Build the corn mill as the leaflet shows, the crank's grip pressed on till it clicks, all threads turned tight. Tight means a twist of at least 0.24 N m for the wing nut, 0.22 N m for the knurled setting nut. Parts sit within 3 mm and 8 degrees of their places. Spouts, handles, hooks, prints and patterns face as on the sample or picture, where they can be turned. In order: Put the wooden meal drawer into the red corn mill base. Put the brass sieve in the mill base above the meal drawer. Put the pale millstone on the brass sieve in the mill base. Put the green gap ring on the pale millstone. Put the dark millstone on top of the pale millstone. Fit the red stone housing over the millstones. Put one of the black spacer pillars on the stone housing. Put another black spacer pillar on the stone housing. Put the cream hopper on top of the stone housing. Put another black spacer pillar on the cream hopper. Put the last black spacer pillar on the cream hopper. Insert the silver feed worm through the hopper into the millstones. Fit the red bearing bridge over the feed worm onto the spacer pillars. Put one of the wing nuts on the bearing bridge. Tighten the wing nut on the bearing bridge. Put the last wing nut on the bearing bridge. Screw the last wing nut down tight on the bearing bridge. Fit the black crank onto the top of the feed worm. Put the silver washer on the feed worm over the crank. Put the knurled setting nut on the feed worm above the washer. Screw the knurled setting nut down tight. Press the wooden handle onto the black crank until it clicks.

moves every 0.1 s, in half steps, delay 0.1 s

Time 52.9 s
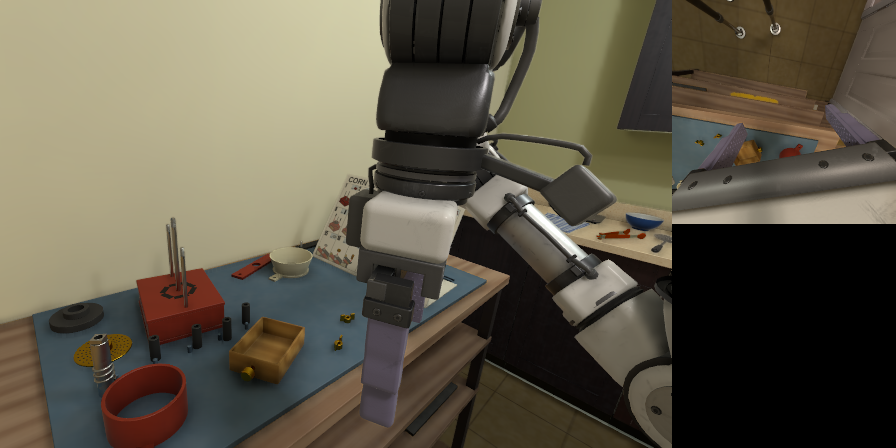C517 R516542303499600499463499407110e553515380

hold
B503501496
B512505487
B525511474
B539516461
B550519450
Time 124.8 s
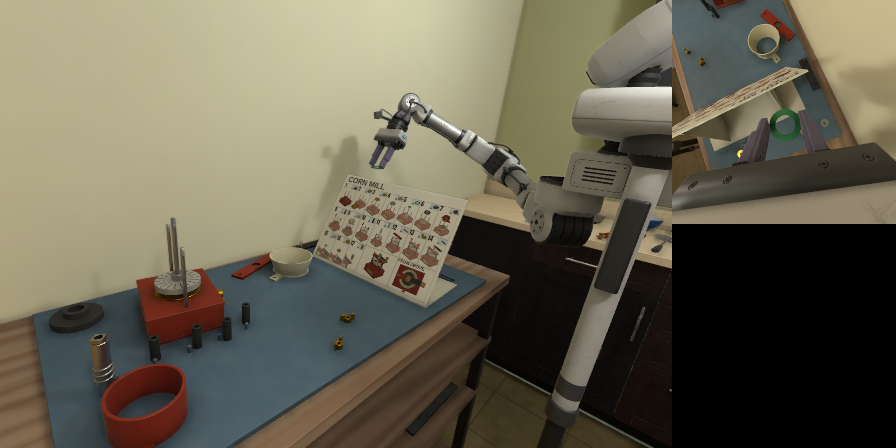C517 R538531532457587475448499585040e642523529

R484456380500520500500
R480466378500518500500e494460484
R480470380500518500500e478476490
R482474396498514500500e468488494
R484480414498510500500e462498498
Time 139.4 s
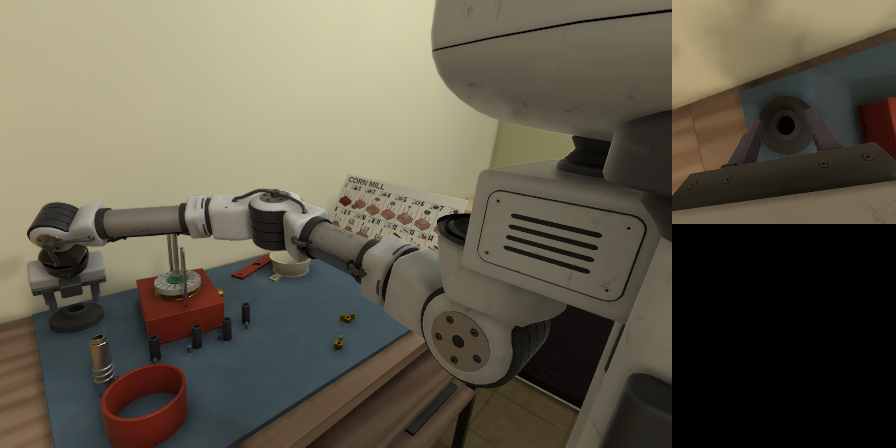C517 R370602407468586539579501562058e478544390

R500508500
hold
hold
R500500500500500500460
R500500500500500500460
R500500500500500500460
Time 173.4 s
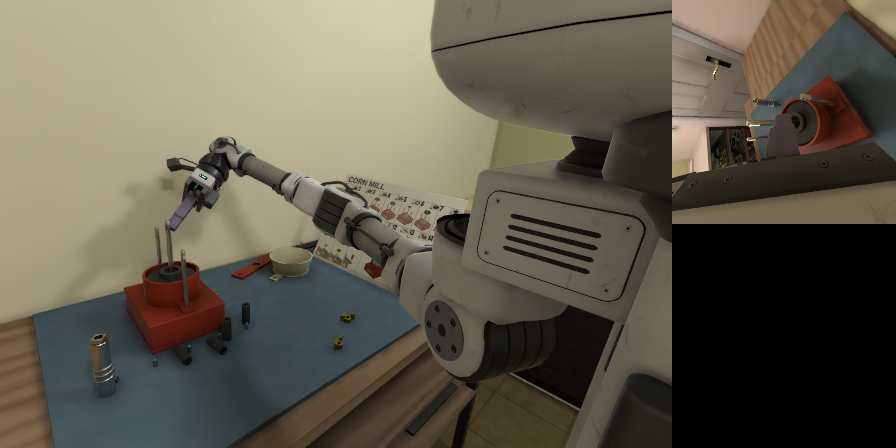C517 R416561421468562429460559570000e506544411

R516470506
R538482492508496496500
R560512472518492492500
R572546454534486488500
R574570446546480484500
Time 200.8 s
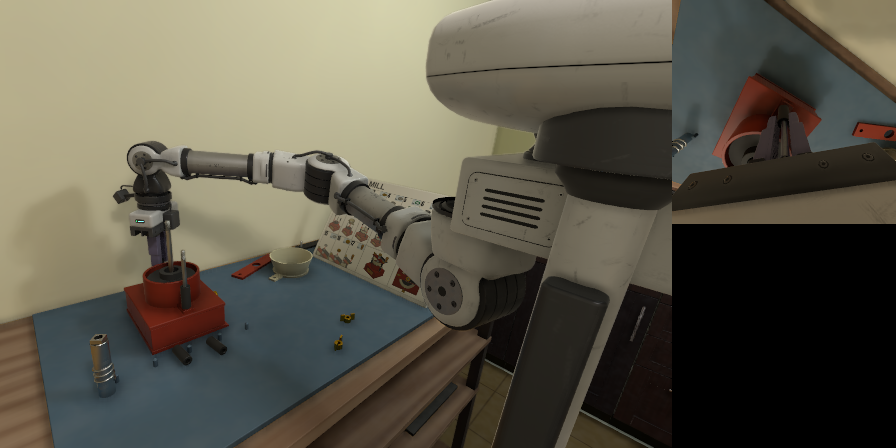C517 R407583425498600502504498600015e498530424

hold
hold
hold
hold
R500490500
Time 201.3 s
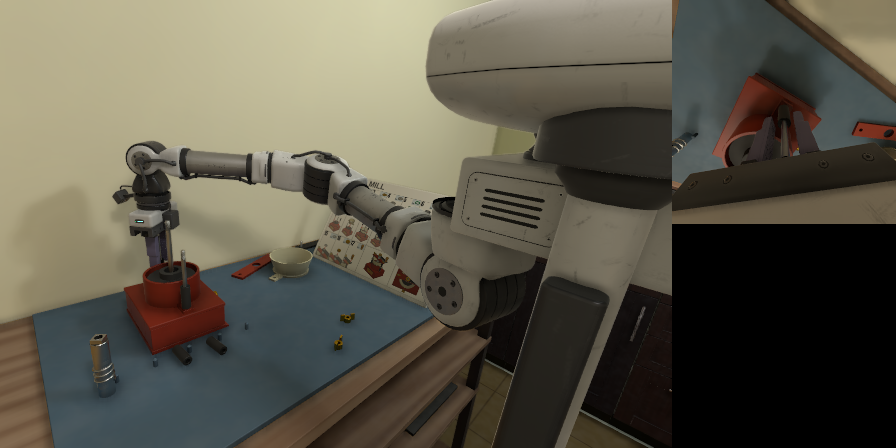C517 R407583425499600502504498600027e498530423

R500470500500500502500
R506444504
R518422510
R544426526502498500500
R578450548506496500500
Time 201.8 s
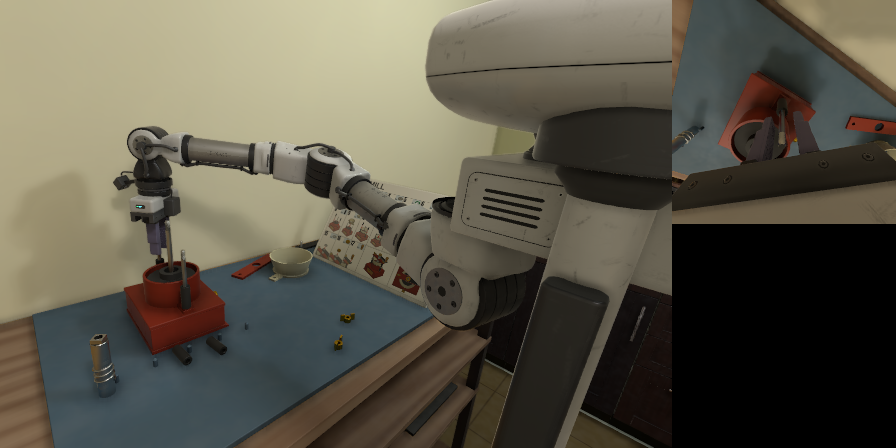C517 R409571426498600502504498600027e502523424

R604490566510496498500
R614524570512494498500
R612546568514492498500
R610554568514490498500
R610554568514492500500
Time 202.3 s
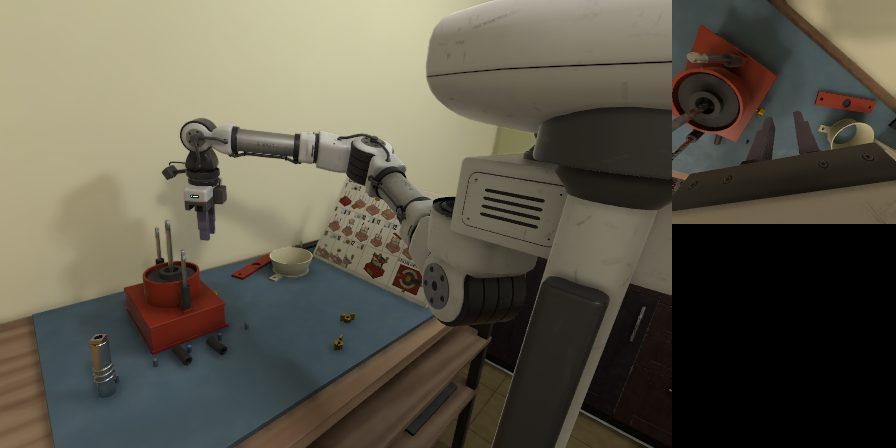C517 R435573442498599513498487599027e529520436

R612554570516492500500
R610554570516492500500
R610554568516490500500
R602550562512492500500
R588542554510494500500
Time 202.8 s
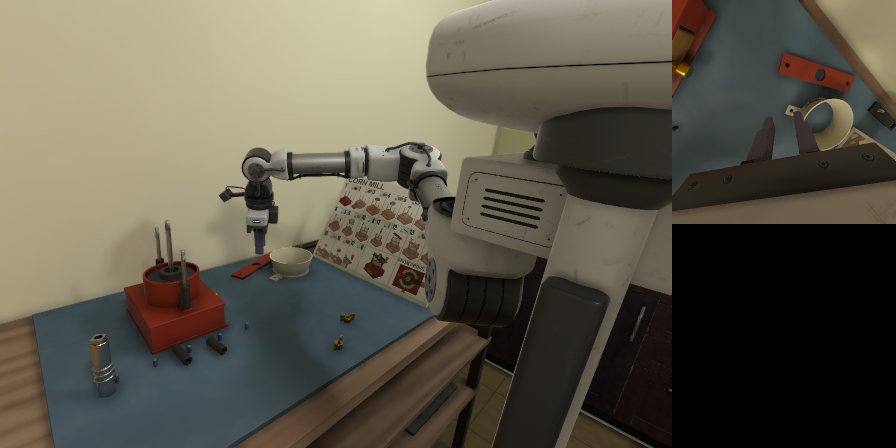C517 R463587460496597526491474596027e557523439

R566532542508496500500
R548524530
R528514518
R514508508
R504504502
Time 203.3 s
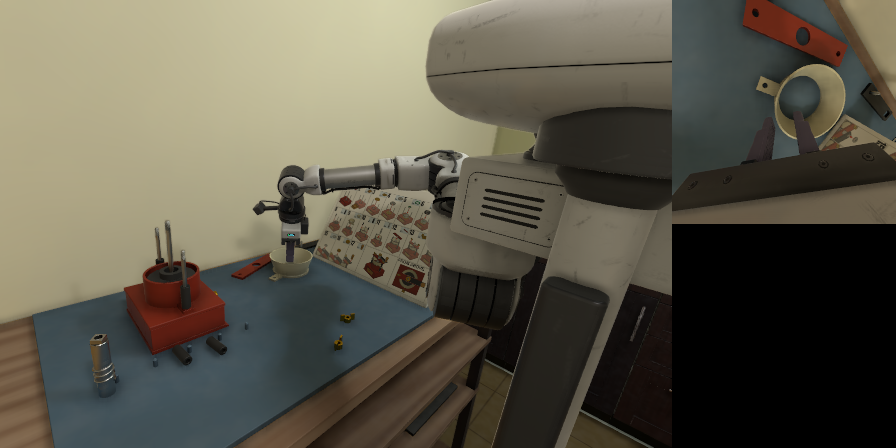C517 R476594468495595530489470595027e567525438

hold
hold
hold
R500514498502500500494
R500528498
R500542498
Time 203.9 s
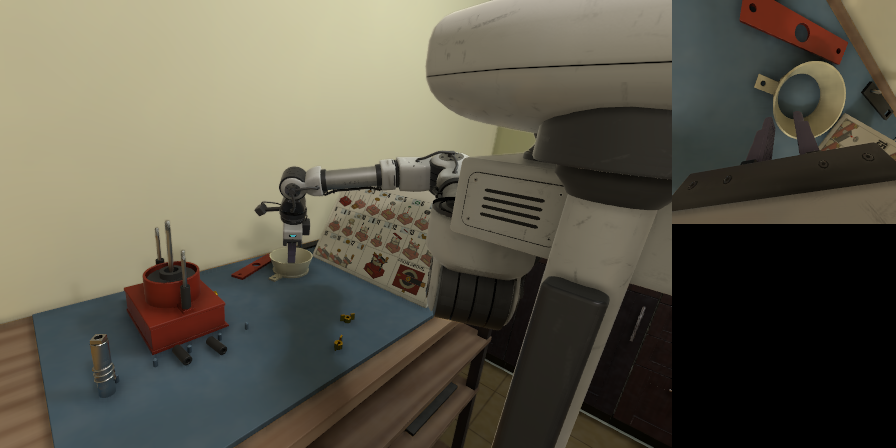C517 R476596468495595530489469594027e567526439

R500544500
R500536500
R500522500
hold
hold
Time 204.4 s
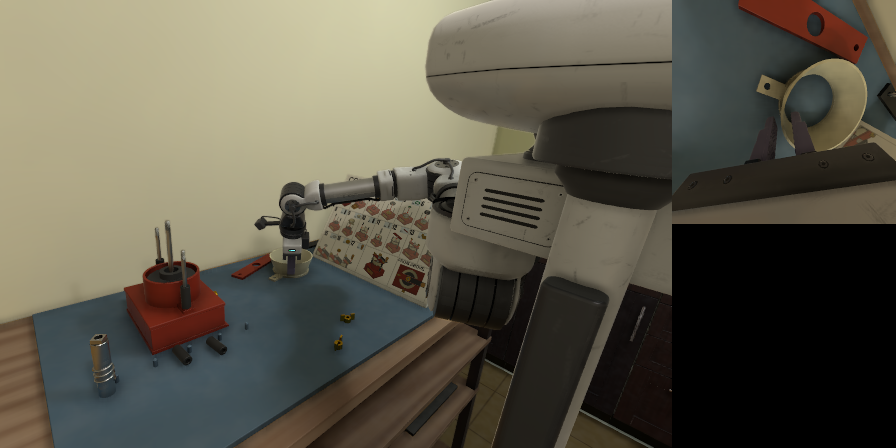C517 R476604468495595531489469594021e567530439

hold
R500500500500500500479
hold
hold
hold
hold
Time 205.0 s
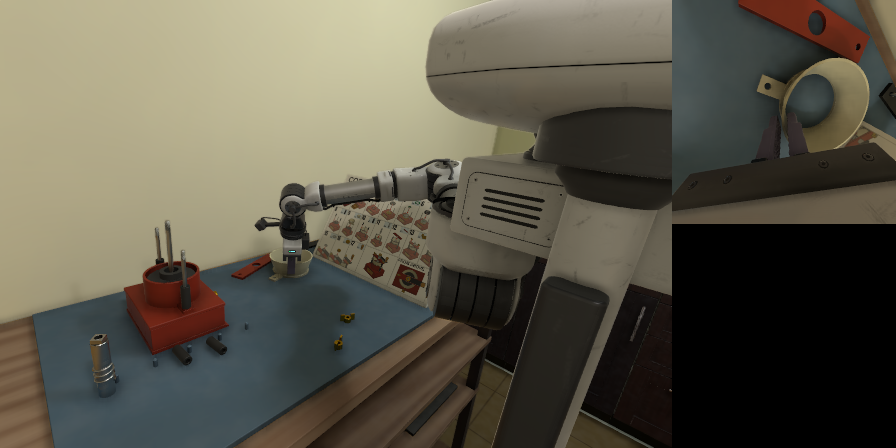C517 R477604468495595531489469594003e567530439

hold
hold
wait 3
R498500498
R500492498
R500482498
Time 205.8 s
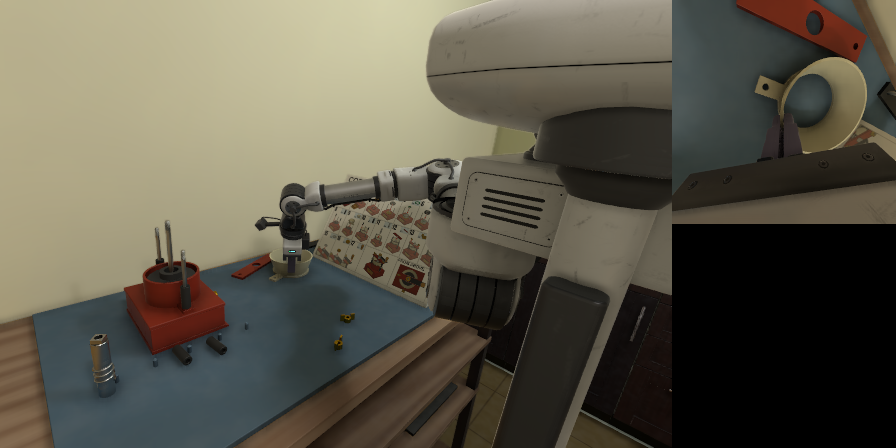C517 R476603468495595531489469594002e567529439

R500472502
R500468502
R500474500
R500486500
hold
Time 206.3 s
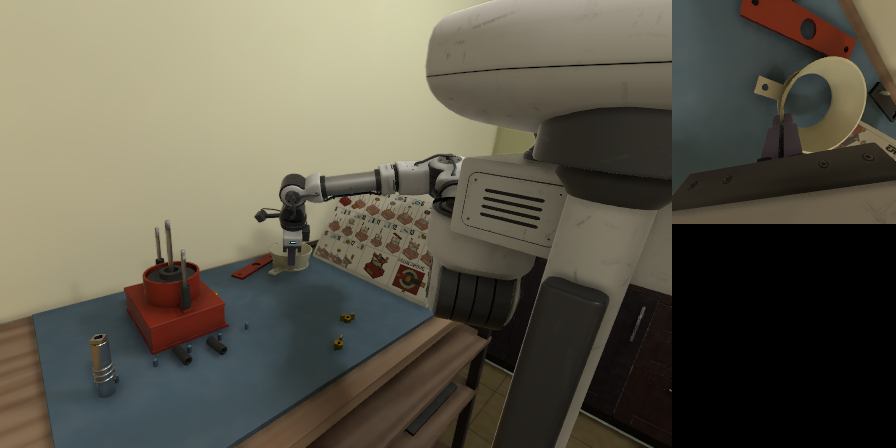C517 R476598468495595530488469595002e567527439

hold
hold
R494480492502496500500
R488460484502490500500
R480436474500480500500
R474420466500474500500
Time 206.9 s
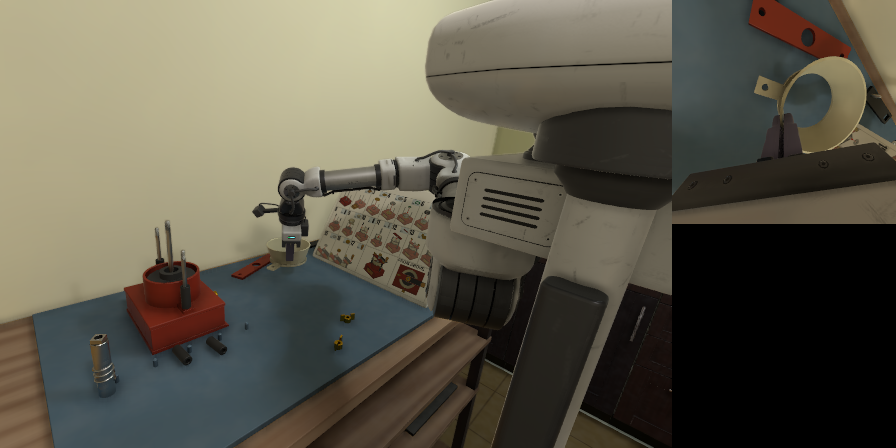C517 R474591465493595530482469593002e567523438

R468400460502464500500
R462388454502456500500e496484496
R462384450500450500500e494502502
R460386450500448502500e486498502
R456390446500446502500
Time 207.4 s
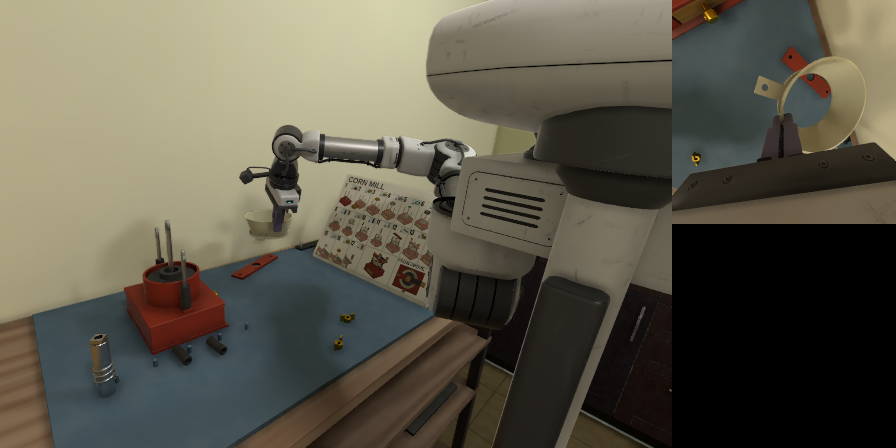C517 R466564453482595526449469580002e566519437

R452396436502444502500
R444412424502444500500
R436430414500446500500
R426452404500448502500
R424472396500450502500
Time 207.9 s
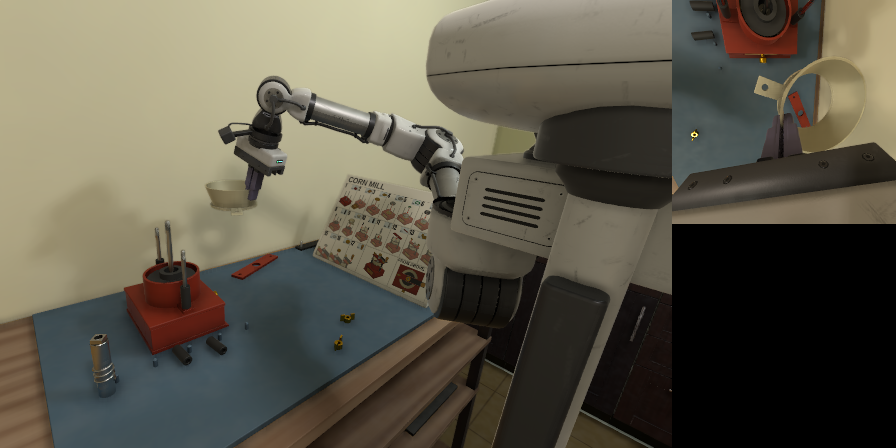C517 R451544433472595515418468547002e554513436

R422496390500452502500
R424514394500458502500
R438536414500472502500
R454550438500484502500
R476550466
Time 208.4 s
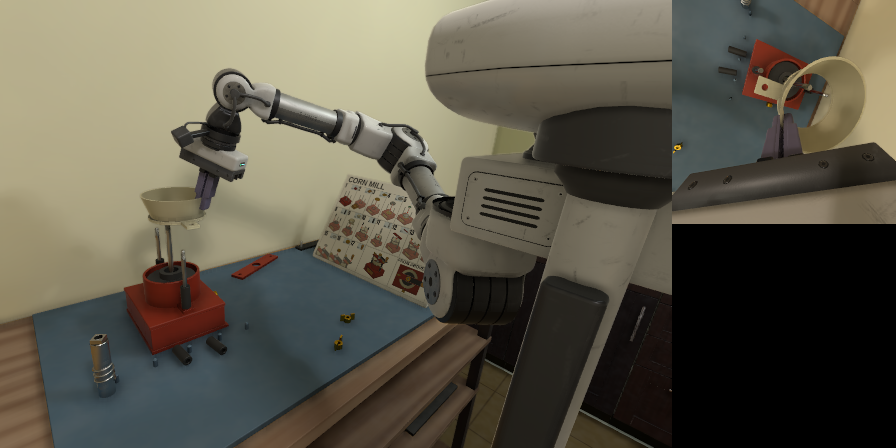C517 R435549410468594506408467520002e536515435

R490540486
R498524498
R500510500
R502502500500500500500
hold
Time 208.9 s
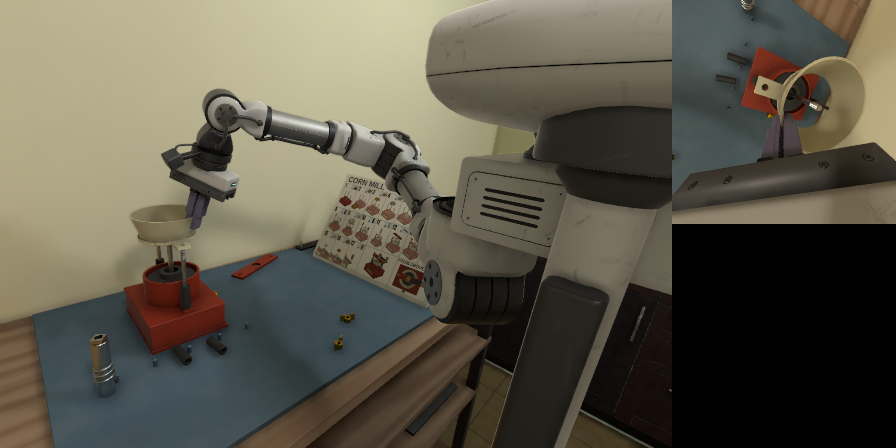C517 R433555408468594506407467519002e535518436

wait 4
R500502502500500502500
R500506502
R500508502
R500510500
R500510500
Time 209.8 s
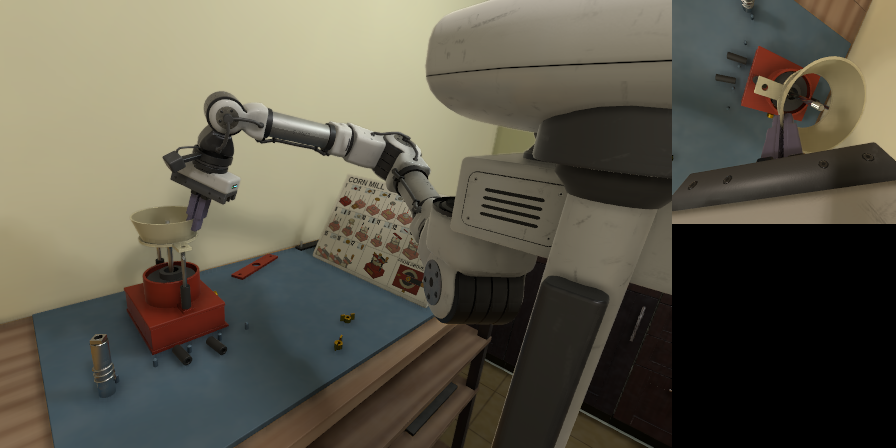C517 R433556408467594506408467519002e535518436

R500512500
R500512500
R500512500
R500510500
R500510500
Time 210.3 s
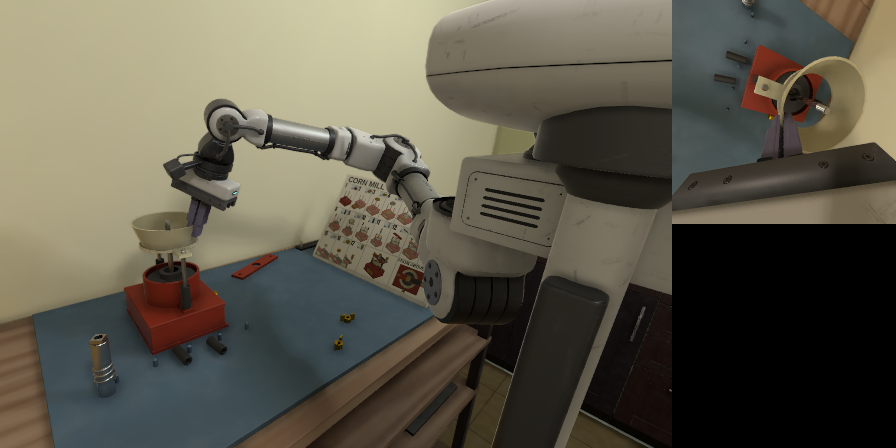C517 R433559408467594506408467519002e536520437

R502512500
R502510500
R500506500
hold
R500500500
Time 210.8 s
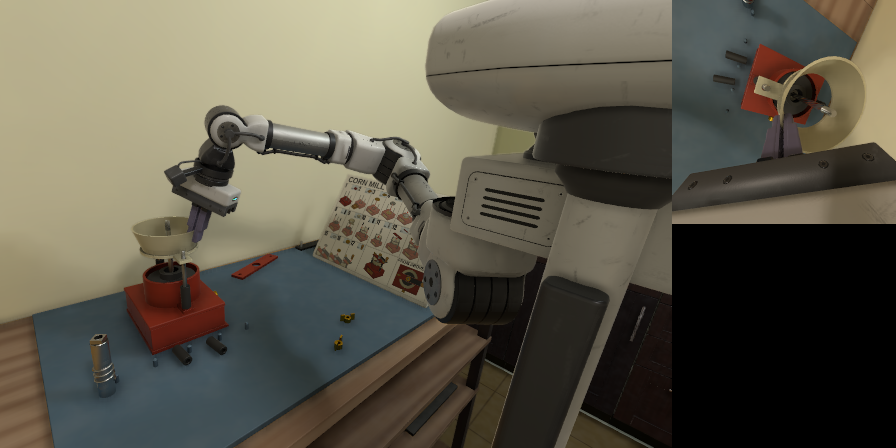C517 R433562408467594506408467519002e536521437

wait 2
R500512502
R500528502
R502544500
R502550500
R502546500
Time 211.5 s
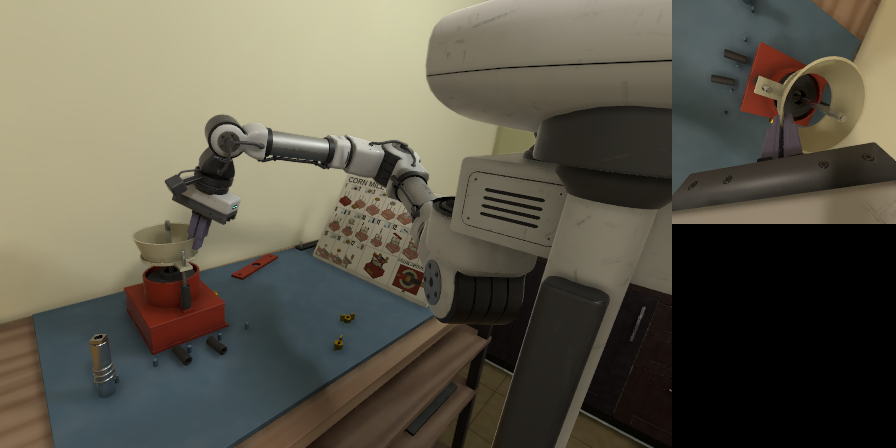C517 R433568408467594505408466519002e536524438

R500536502
R500522500
R502512500
hold
hold
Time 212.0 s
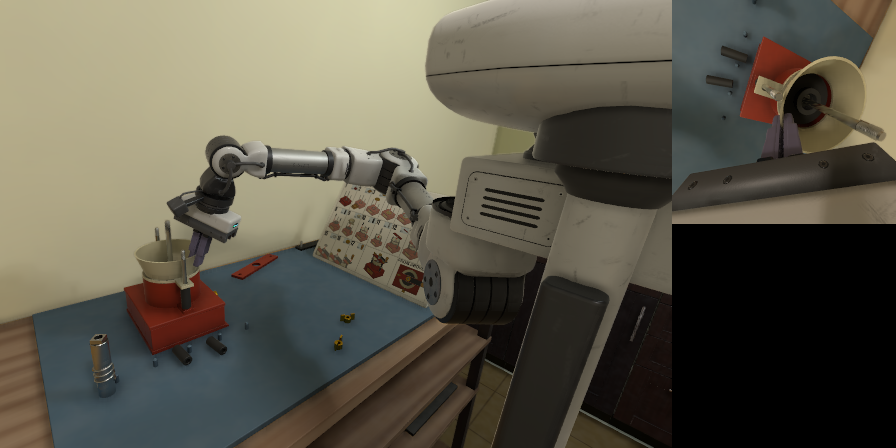C517 R433574408467594505408466519002e536527439

R500500500500500500500
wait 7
R500500500500500500514
hold
hold
hold
hold
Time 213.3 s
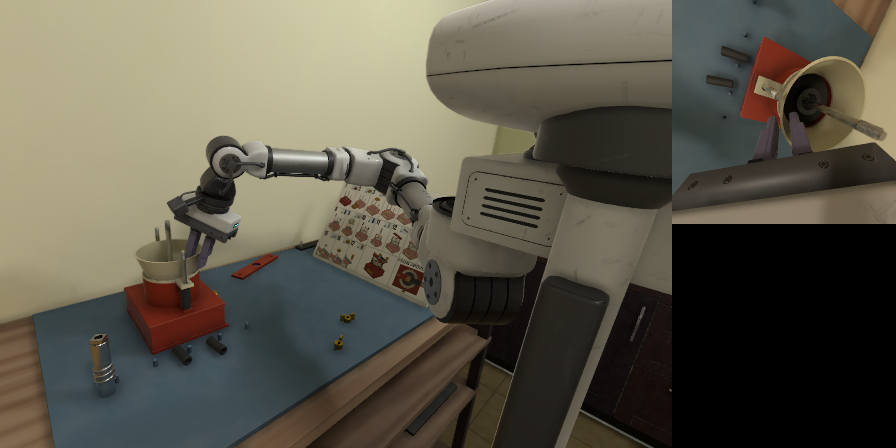C517 R433574408467594505408466519016e536527439

R504488498
R510472496
R516450486504496498500
R518436472510488494500
R518424454520478488500e474446478
R516422438528470486500e452458476
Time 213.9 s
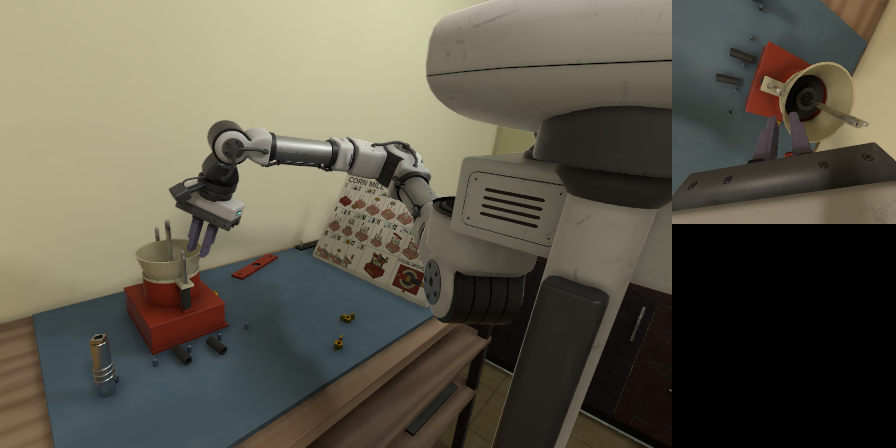C517 R437564405469595508406468513016e535519436

R516446428534464484500e442466474
R514486428538460486500e436488478
R510534438542458490500e442502484
R506570454542458494500e452508488
R504590468542458496500e462504488
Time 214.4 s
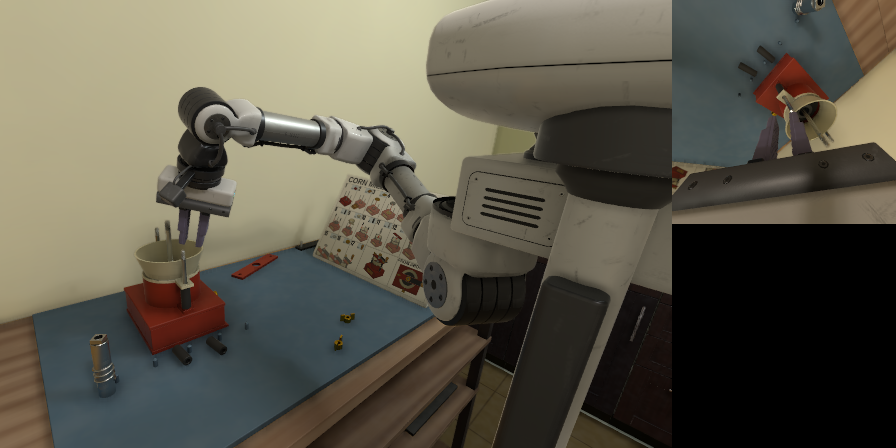C517 R440560388472592529406480473016e521515431

R502596474542458500500e464502486
R500598476542460504500e458514488
R498600474540460508500e450544496
R498594474534464510500e448550494
R498584476526470510500e454540490
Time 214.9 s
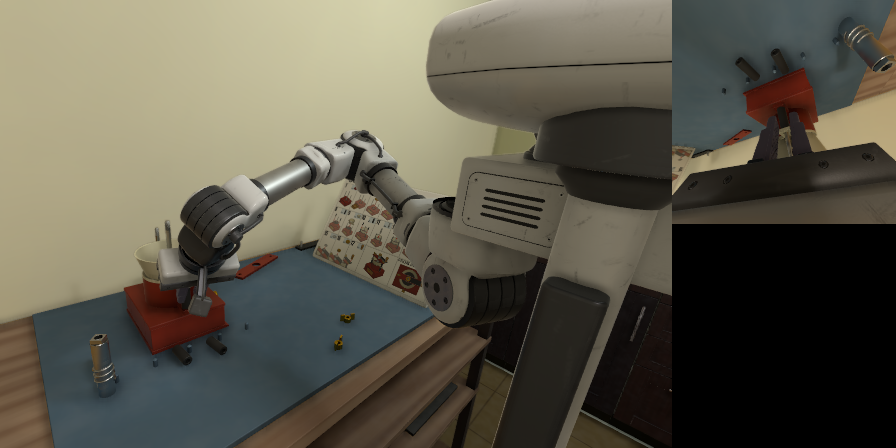C517 R440584381456576548422495437016e510522429

R500564480518480508500e462524488
R500546484512486506500
R500528492
R500514496
R500504500500500500500
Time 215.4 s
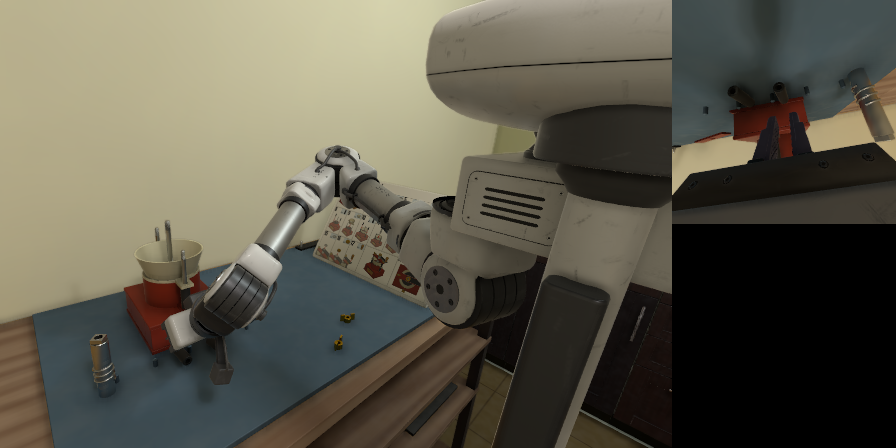C517 R440597378446567550432500427016e504526426

hold
R500500500
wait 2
R494514506500500500514
R490530512
R488546512500502500500
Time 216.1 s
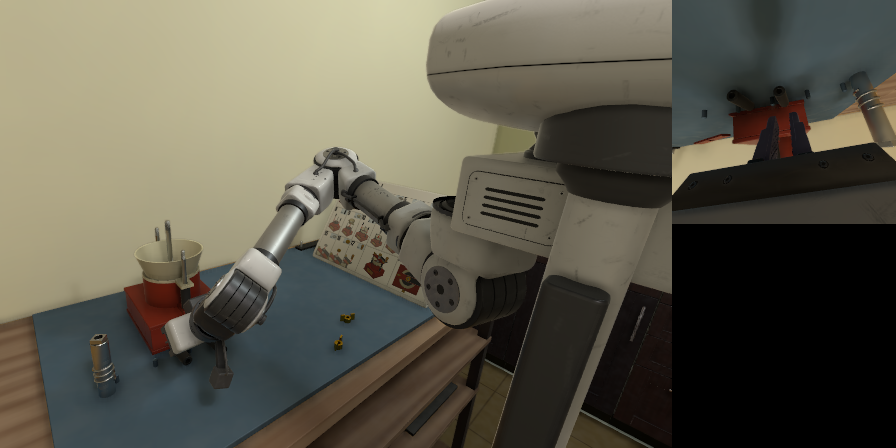C517 R439600379446567550432500427021e503527427

R492550508
R496542504
R500526502
R500510500
hold
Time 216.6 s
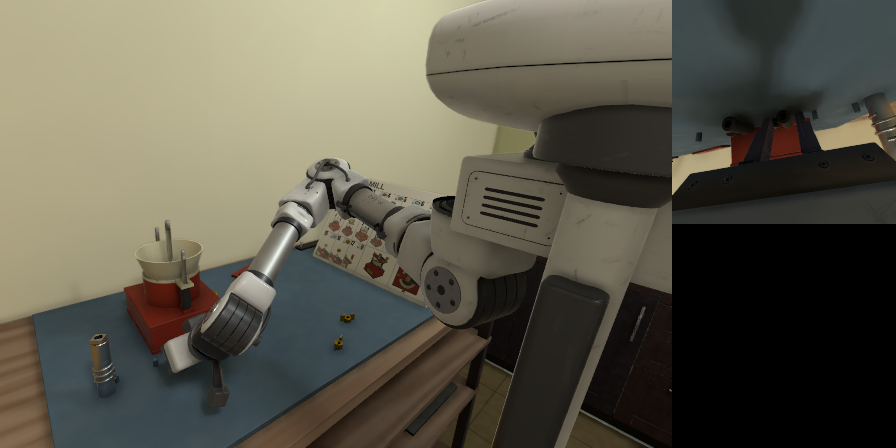C517 R438609380446567551431500427030e501532426

hold
R500500500500500500469
hold
hold
hold
hold
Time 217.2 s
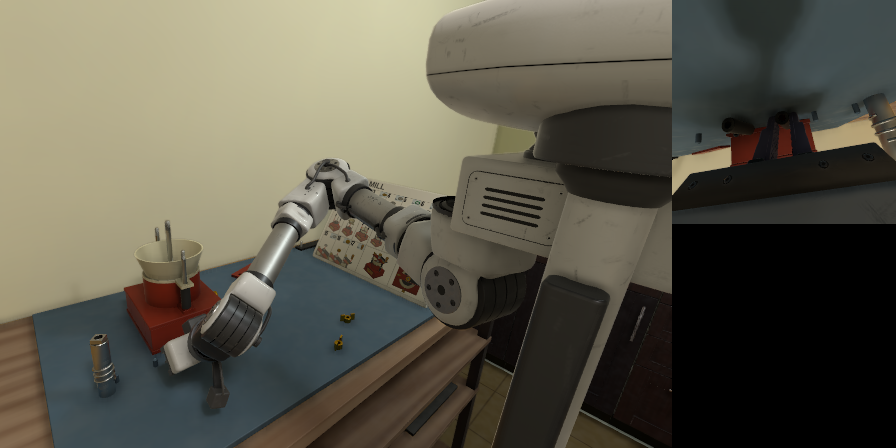C517 R438609380446567551431500427015e501532426

hold
R500496500
R500488500
R500472500
R500456500
R500452500
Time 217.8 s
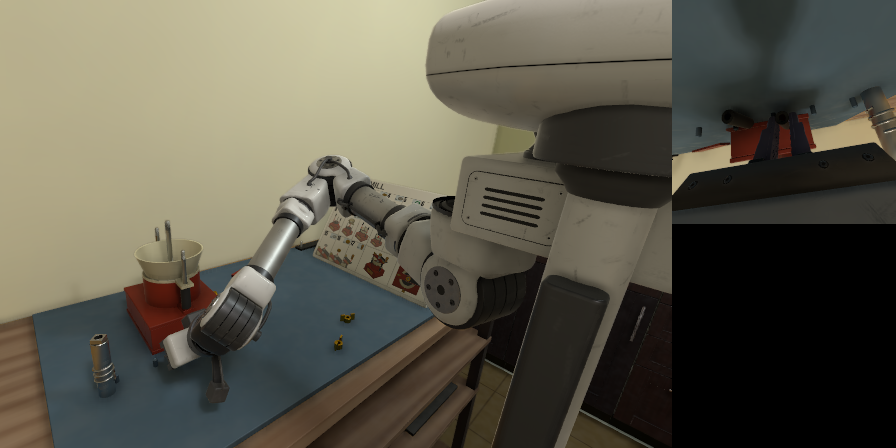C517 R438604380446567551431499427015e502529426

R502460500
R500474502e510490502
R500486500
hold
R500498500
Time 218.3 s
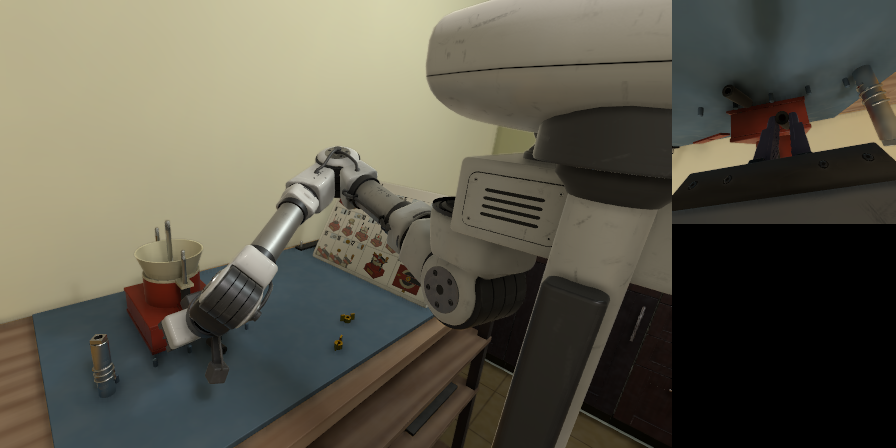C517 R438598380446567551431500427015e504526427

hold
hold
R504492498494508494500
R508484494486516486500
R512476492474528478500
R514472488466536474500
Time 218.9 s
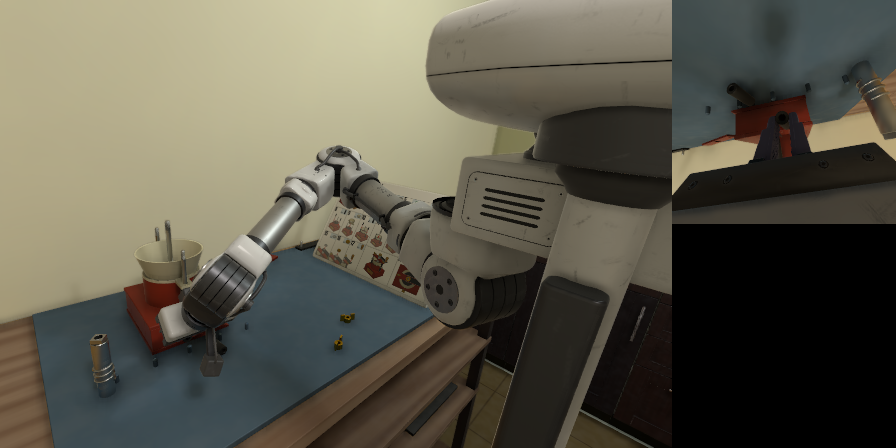C517 R440595379457576549424499435015e505526427

R516468484456544470500
R518466478448548470500
R520466474440552474500
R520470468438554478500
R518488464436554484500
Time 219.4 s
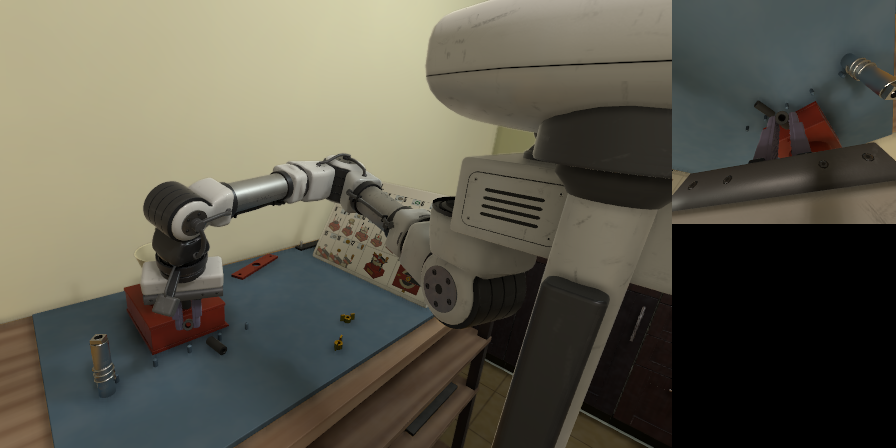C517 R444586373493598518404498473015e508532430

R516508460436552488500
R510526466436552496500
R502534474436552502500e568618532
R496540480436552508500e590630530
R492540486438552514500
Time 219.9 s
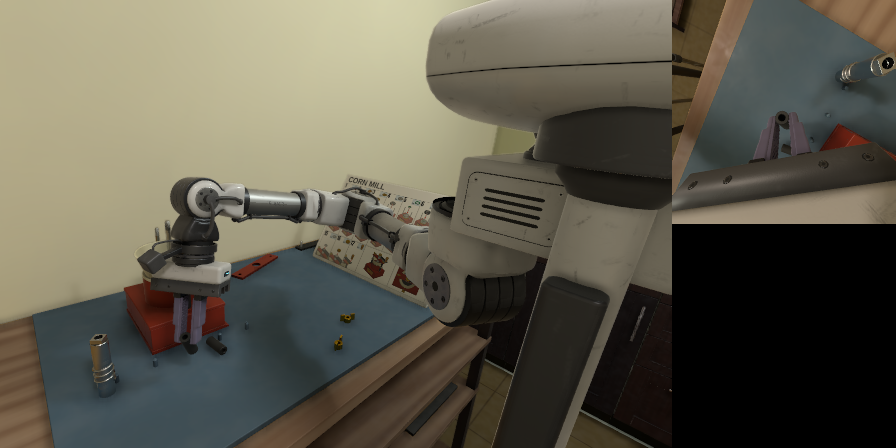C517 R446592365492593465402499519015e522557438

R492538490446546516500
R492536492456538516500
R494532494472524512500
R496528498486514508500
R498518500494506504500
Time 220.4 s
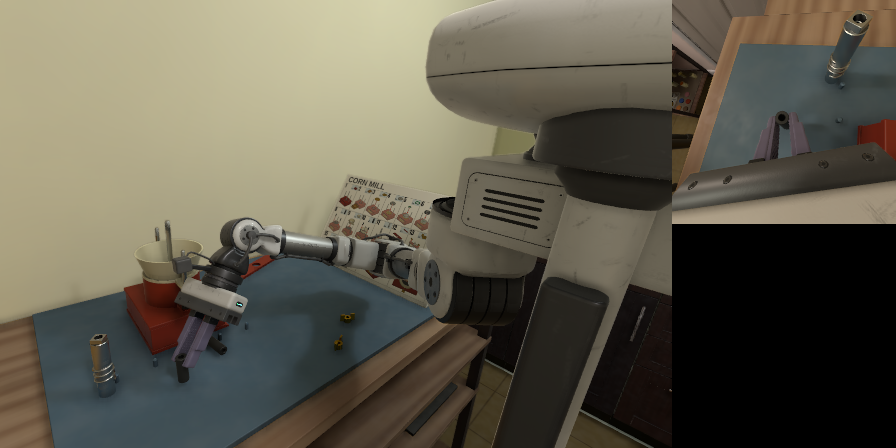C517 R444600364469575442411500546015e540580437

R500510500498502502500
hold
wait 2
R500502500
R500506500
R500510500
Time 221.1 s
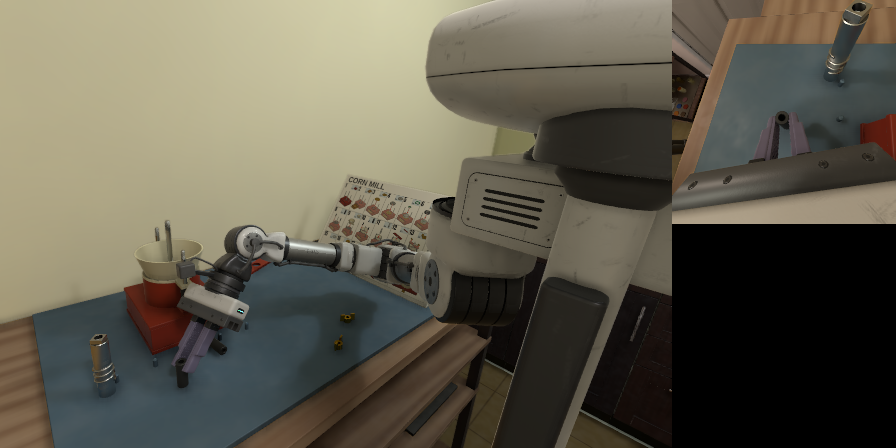C517 R444602364468574441412499547015e541581437

R500510500
R500508500
R500500500
hold
hold
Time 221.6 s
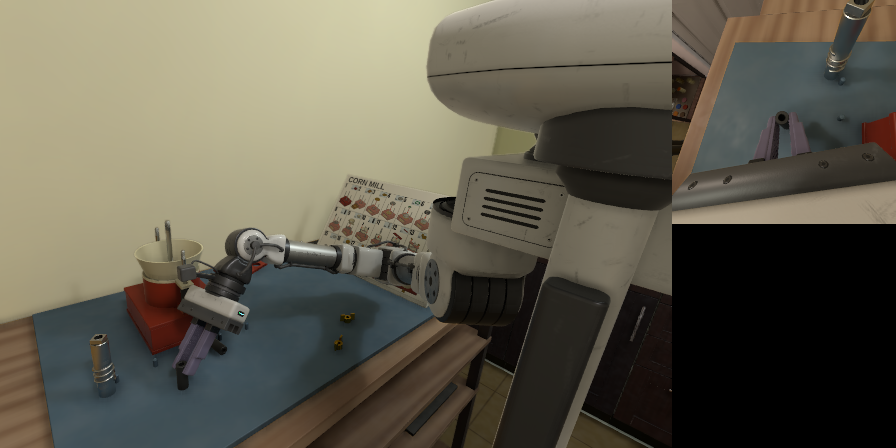C517 R444603364468574441412499547015e542582437

hold
hold
hold
R500500500500500500516
hold
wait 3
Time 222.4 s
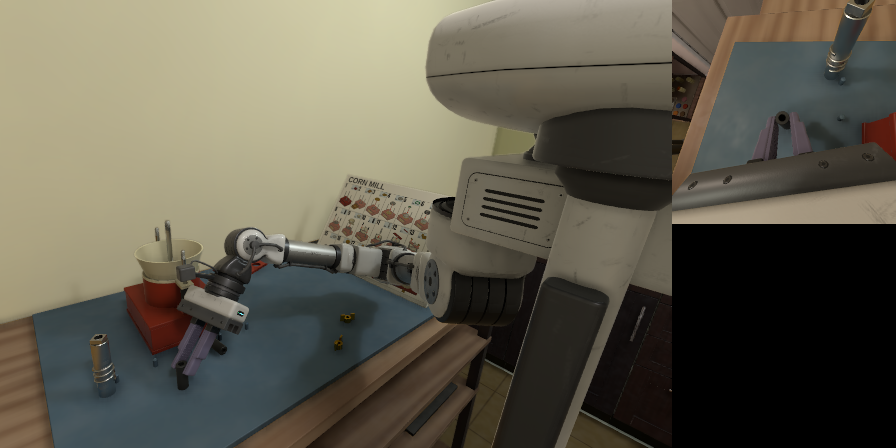C517 R444603364468574441412499547031e541582437

hold
R502496500
R502480504
R504464506504500498500
R504462506518498490500
R502468502536494480500
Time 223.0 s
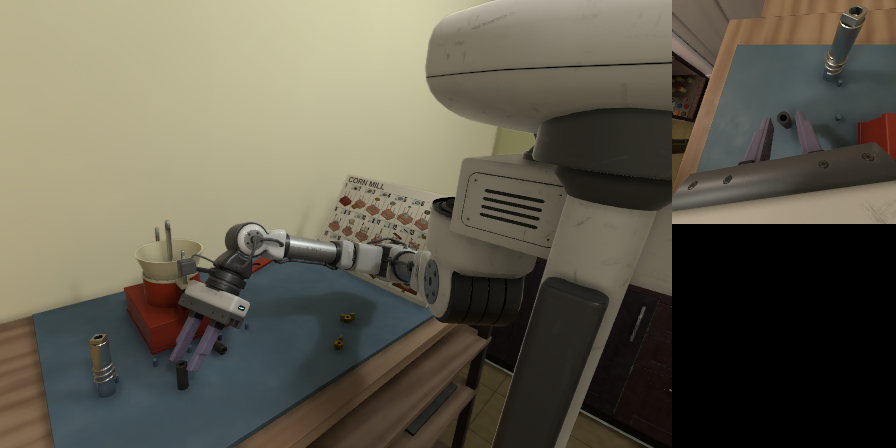C517 R445598365469576443412499547031e539576438

R500476500554490472500
R498480498564490468500
R498484498562490472500
R498486496552492476500
R498490498538494484500
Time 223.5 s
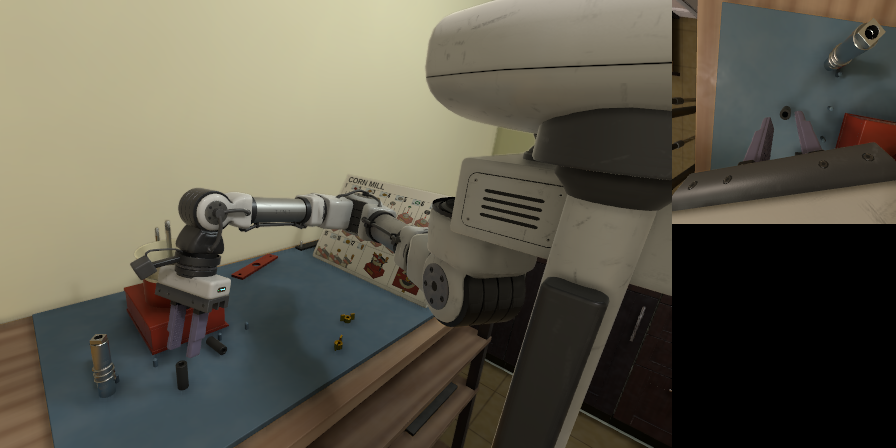C517 R445593364492598483408500540031e512544434

R496490496526496490500
R498494498514498494500
hold
R500500500502500498500
hold
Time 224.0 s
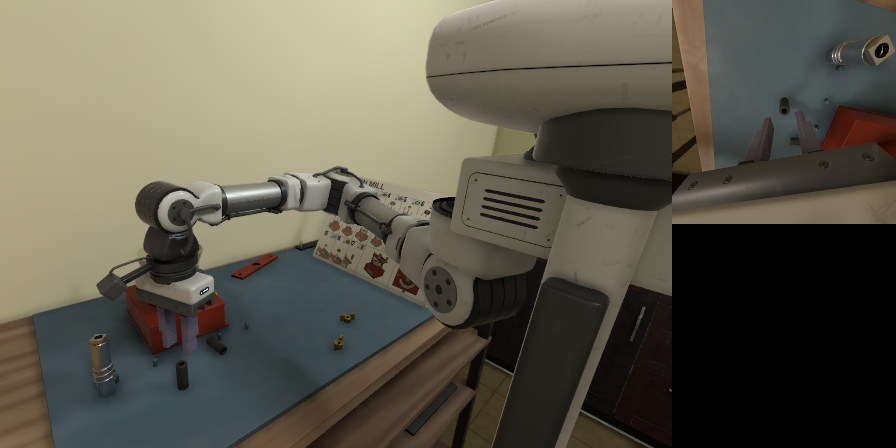C517 R444591364499600499407500538031e505538430

hold
hold
R500514500
R500530500
R500542500
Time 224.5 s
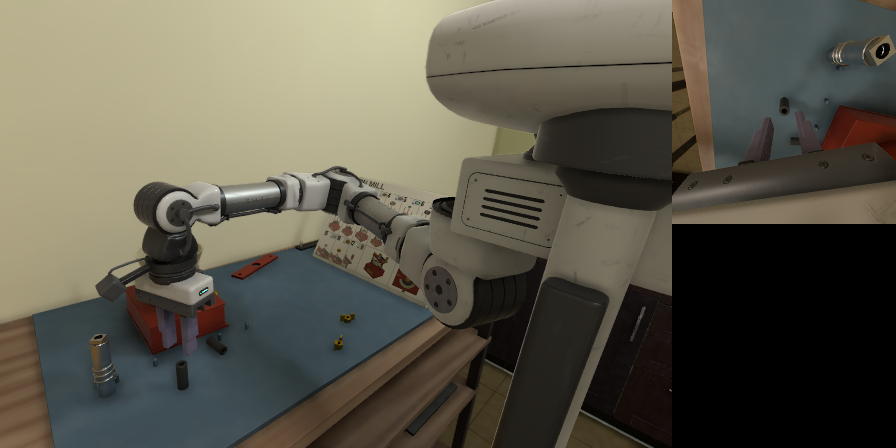C517 R444593364500600500407500538031e505539430

R500544500500500502500
R500536500
R500524500
hold
hold
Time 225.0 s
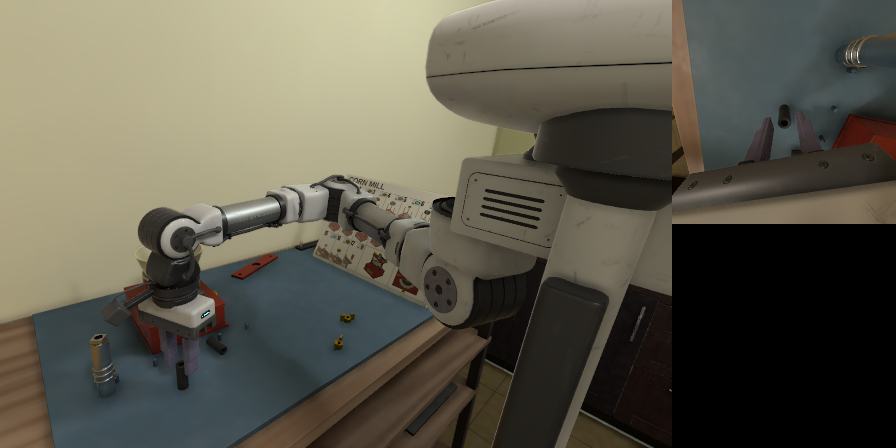C517 R444601364499600500407499538031e505542431

hold
R500500500500500500469
hold
hold
hold
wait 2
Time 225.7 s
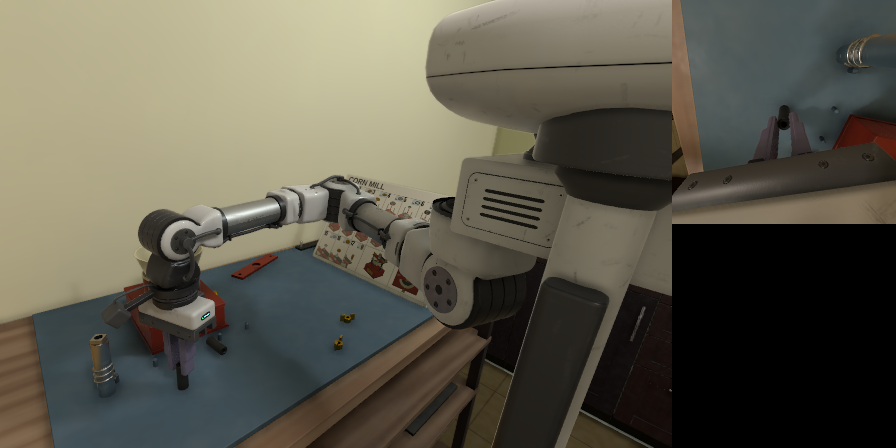C517 R444601364499600500407499538015e505542431

R500494500
R500486500
R500476500
R500470500
R500474500
